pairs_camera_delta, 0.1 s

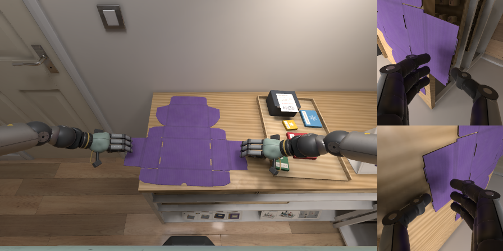R 244 113 761, -64 21 74, -74 -43 -51, 32, tips 0 -24 144, 23 25 147, 0 25 147, -23 25 147. L -267 94 777, 66 24 71, -74 39 56, 34, tips 0 27 145, 23 -25 146, 0 -25 146, -23 -25 146. Base. Head 0 53. Camera 1506, 0 -60 -80

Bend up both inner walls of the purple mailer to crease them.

R: position x=-2 y=+1 z=+1 rotation rx=-0.1 ry=-0.1 rz=+0.0 grip=+7 thumb thumb_x=+0 thumb_y=-7 thumb_z=+2 index index_x=+0 index_y=+0 index_z=+0 middle middle_x=+0 middle_y=+0 middle_z=+0 ring ring_x=+0 ring_y=+0 ring_z=+0 | L: position x=+2 y=-1 z=+0 grip=+1 thumb thumb_x=+0 thumb_y=+0 thumb_z=+0 index index_x=+0 index_y=+0 index_z=+0 middle middle_x=+0 middle_y=+0 middle_z=+0 ring ring_x=+0 ring_y=+0 ring_z=+0 | head pan=+0.2 tilt=+0.0
